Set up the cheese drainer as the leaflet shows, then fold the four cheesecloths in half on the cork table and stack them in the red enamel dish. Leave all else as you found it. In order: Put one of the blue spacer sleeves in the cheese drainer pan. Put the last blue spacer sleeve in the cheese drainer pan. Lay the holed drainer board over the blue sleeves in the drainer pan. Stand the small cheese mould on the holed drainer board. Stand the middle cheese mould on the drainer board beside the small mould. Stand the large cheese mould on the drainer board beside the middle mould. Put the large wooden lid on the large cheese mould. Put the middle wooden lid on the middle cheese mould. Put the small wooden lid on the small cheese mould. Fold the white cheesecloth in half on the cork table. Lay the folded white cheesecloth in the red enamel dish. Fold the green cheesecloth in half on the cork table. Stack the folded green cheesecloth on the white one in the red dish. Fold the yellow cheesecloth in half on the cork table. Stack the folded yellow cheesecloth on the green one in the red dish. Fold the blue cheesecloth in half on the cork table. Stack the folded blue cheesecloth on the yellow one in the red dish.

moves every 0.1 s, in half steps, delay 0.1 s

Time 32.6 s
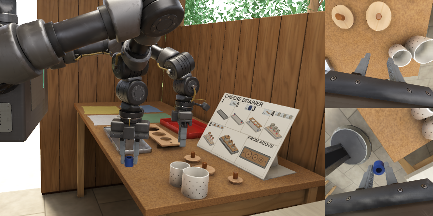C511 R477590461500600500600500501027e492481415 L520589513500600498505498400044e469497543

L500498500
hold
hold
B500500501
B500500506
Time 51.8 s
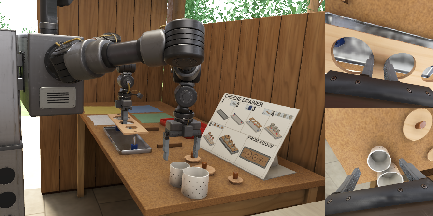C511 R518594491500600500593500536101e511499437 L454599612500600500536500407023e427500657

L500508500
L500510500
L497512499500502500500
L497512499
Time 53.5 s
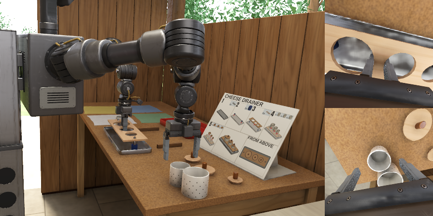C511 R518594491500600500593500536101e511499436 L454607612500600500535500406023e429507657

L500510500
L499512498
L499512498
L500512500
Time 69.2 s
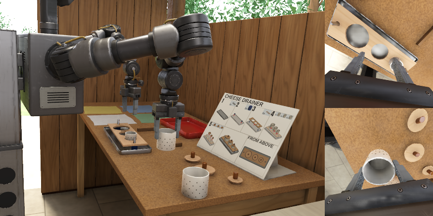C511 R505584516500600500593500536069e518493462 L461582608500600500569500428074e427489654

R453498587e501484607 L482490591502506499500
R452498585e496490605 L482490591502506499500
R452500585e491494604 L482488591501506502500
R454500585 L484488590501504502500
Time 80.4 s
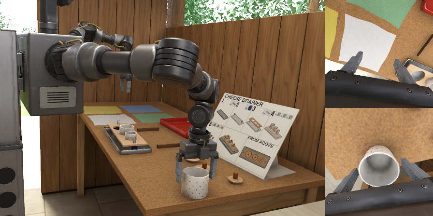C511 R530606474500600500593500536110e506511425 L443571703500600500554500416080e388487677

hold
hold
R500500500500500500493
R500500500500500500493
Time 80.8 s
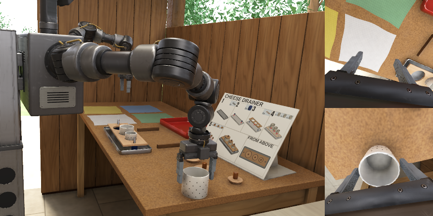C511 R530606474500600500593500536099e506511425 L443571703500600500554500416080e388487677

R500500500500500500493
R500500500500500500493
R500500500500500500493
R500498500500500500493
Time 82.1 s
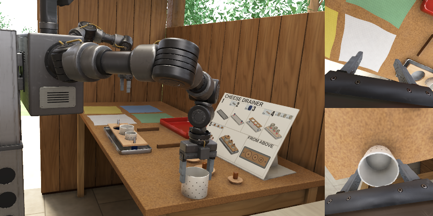C511 R530606474500600500593500536085e506511425 L443571703500600500554500416080e388487677

R498466501
R500444500
R498428501
R495416510
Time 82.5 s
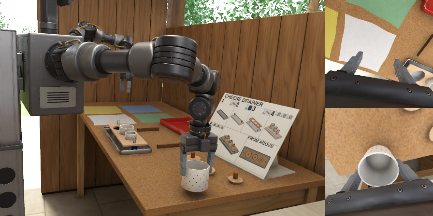C511 R530600474500600500593500536085e505509424 L443571703500600500554500416080e388487677

R492416523500502500500e498458507
R480438547500504500500e511452528
R469466570498506501500e525452553
R463486586498506501500
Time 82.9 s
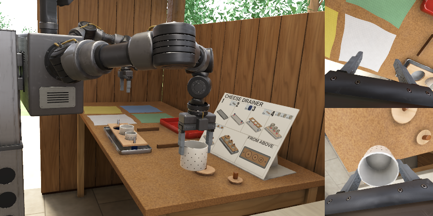C511 R527584480500600500594500534085e504502425 L443571703500600500554500416080e388487677

R462496590500506500500
R460500591502508499500
R460500591503508501500
R461498588501506502500
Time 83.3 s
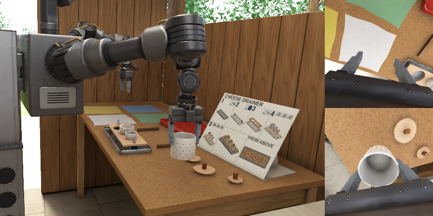C511 R520583499501600500596499529085e511496440 L443571703500600500554500416080e388487677

R460498591501506502500e526480593
R461498593500508500500e523480596
R460500591502508499500e516482597
R461500588502506499500e512490596
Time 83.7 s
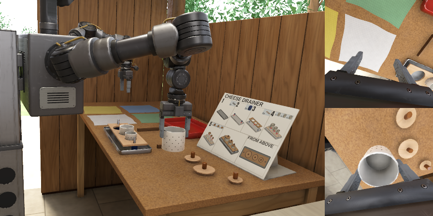C511 R512583517500600499597500525085e517492459 L443571703500600500554500416080e388487677

R461500588500506500500e508492598
R461500588500508500500e504498599
R460498591502508499500e497494598
R460498591503506501500e492496595
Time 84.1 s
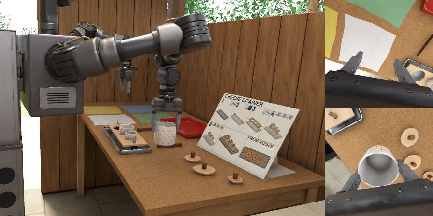C511 R504583535500600499598500519085e519490479 L443571703500600500554500416080e388487677

R460498591501506502500e487498598
R462500590500508500500e482500597
R461500588500508500500
R461500588500506500500
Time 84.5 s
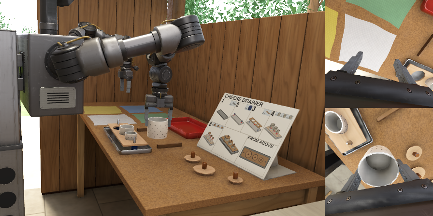C511 R496583554500600500599500514085e517490499 L443571703500600500554500416080e388487677

R460498589502506499500
R461498588502508499500
R461498588502508499500
R462500590500506500500
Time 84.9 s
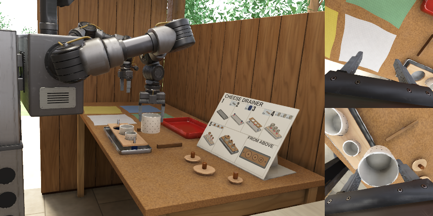C511 R488583572500600500600500509085e511491518 L443571703500600500554500416080e388487677

R461500588500506500500
R466500578502506499500
R472498565502506499500
R480498549
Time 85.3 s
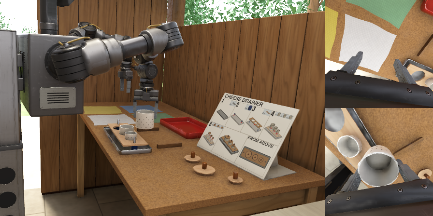C511 R481583589500600500600500505085e502493534 L443571703500600500554500416080e388487677

R485500534
R492500518502502499500
hold
hold
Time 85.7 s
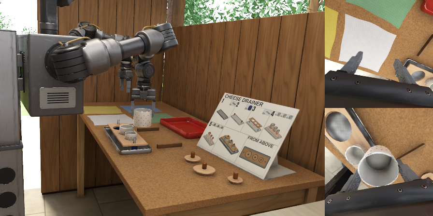C511 R478583595500600500600500503085e497494540 L443571703500600500554500416080e388487677

hold
hold
hold
B500500509
B500500525
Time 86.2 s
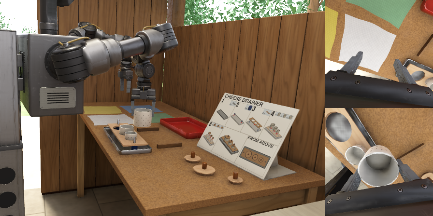C511 R478583595500600500600500503085e497494540 L443571703500600500554500416080e388487677

L496500501 B500500542
R495498504 L493500503 B500500555
R493498505 L493500503 B500500562
B500500566
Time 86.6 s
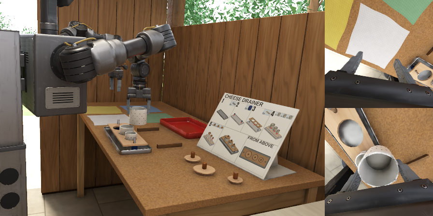C511 R470583606500600500599500514085e494494553 L422571709500600500563500422080e371487677

L499498498 B500500563
B500500553
B500500541
B500500526
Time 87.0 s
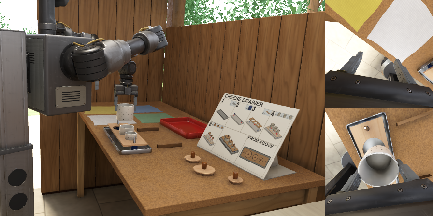C511 R453583622500600500595500533085e487494575 L386571714500600500576500435080e343487672

R504500499 L506498500
R505500496 L508498499
hold
hold
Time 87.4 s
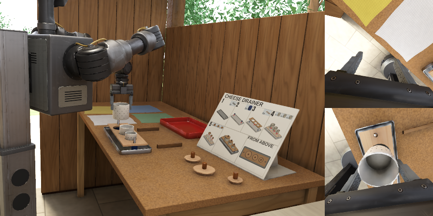C511 R448583625500600500593500537085e485494579 L378571714500600500579500439080e336487671

hold
hold
R500500500
hold
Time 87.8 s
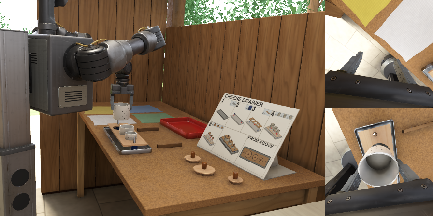C511 R448583624500600500593500537085e485494579 L379571714500600500579500439080e337487671

hold
hold
hold
R500506500
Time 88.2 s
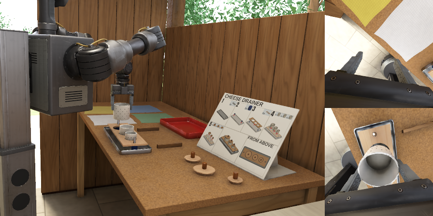C511 R449583624500600500593500537085e485494579 L379571714500600500579500439080e337487671

R502514499
R504526499
R502532499
R502532499
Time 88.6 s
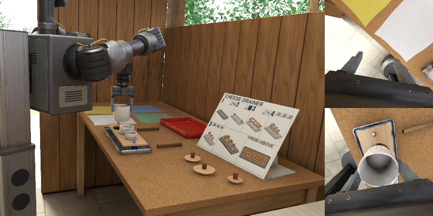C511 R449585624500600500593500537085e485496580 L379571714500600500579500439080e337487671

R502530499
R501524497
R502516499
R502508499
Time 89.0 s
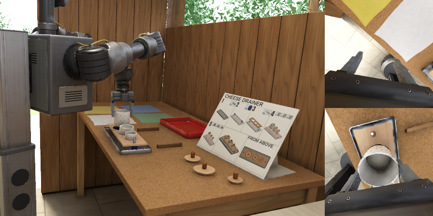C511 R449592624500600500593500537085e486500581 L379571714500600500579500439080e337487671

hold
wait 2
R499500498
R499504498
R502506499
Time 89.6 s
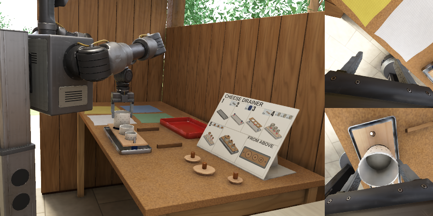C511 R450593624500600500593500537085e486501581 L379571714500600500579500439080e337487671

R502508499
R500510500
R500512500
R500510500
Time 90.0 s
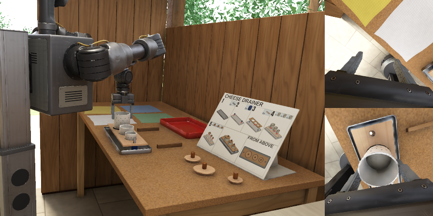C511 R450595624500600500593500537085e486502581 L379571714500600500579500439080e337487671

R500508500
R500506500
R499506498
hold
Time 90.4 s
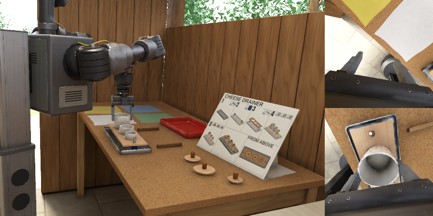C511 R450597624500600500593500537085e486503581 L379571714500600500579500439080e337487671

hold
R500498500
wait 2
R500502500
R500506500
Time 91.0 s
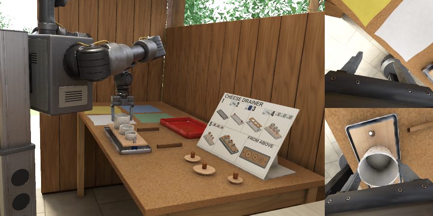C511 R450598624500600500593500537085e486504581 L379571714500600500579500439080e337487671

R500512500
R500514500
R499518498
R501518497
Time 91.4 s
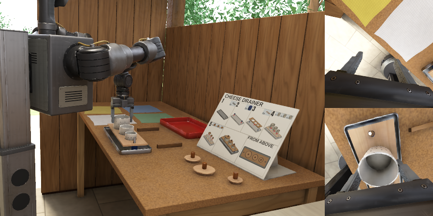C511 R450600624500600500593500537085e486505582 L379571714500600500579500439080e337487671

R502518499
R500514500
R500512500
R500508500
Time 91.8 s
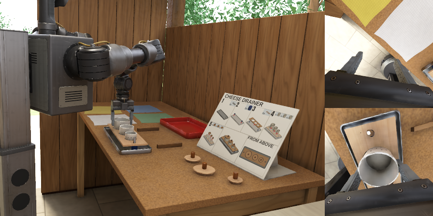C511 R450604624500600500593500537085e486508582 L379571714500600500579500439080e337487671

hold
hold
R500502500500500500519
R500500500
hold
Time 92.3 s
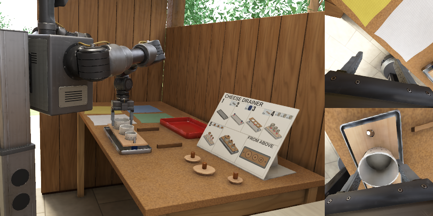C511 R450604624500600500593500537090e486508582 L379571714500600500579500439080e337487671

hold
hold
hold
R500484500
R499466498
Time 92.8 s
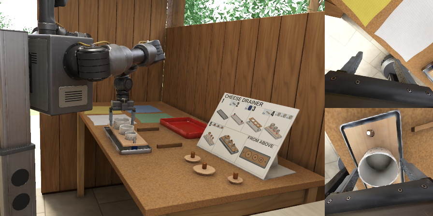C511 R450604624500600500593500537104e486508582 L379571714500600500579500439080e337487671

R502442495
R510434487500502500494
R529444465500506500500
R548464442500508500493
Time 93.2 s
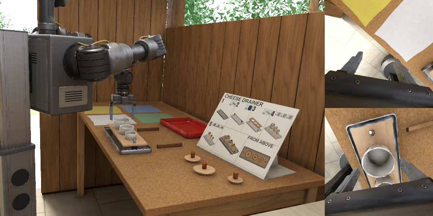C511 R450594623500600501593500536103e487501580 L379571714500600500579500439080e337487671

R561484427500508500493
R564494423498510501500
R564500421498510501494e571490436
R564500421498510501500
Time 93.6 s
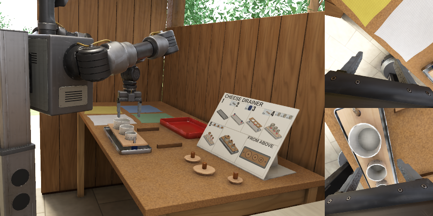C511 R461589610500600501595500531091e501498569 L379571714500600500579500439080e337487671

R562500422500510500494
R564500421499510498500
R566500421497510499493
R564500423498510501500
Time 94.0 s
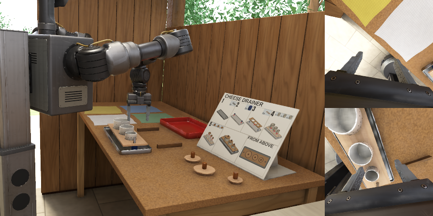C511 R474589594500600501597500524079e515497555 L379571714500600500579500439080e337487671

R564500423498510501494
R564500421500510500500e544496410
R564500421500510500495
R564502423500510500492
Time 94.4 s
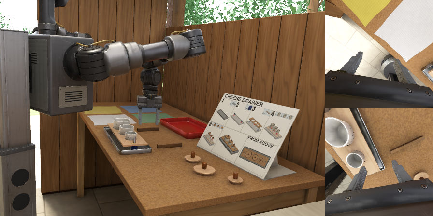C511 R488589578500600500599500517066e526497537 L379571714500600500579500439080e337487671

R565506425498508501500
R568510426497508499500
R568514428499508498500
R569514430500508500496
